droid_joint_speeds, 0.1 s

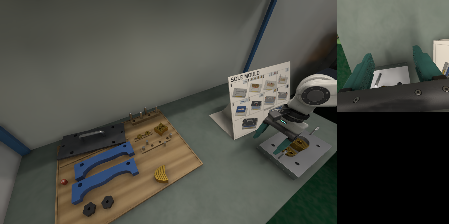R joints 110 106 -112 128 105 -59 104, 541 -322 119, 1 23 -97, 99 -12 -1, 69. Torso joints 462. Base. Head -35 42. Camera 511 147 540, 61 -42 -67, -57 -82 0

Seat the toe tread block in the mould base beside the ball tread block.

[-0.49, -0.02, -0.05, 0.39, -0.41, -0.13, -0.35, 0.26, -0.003, 0.000, 0.000, 0.00, 0.00, 0.00]
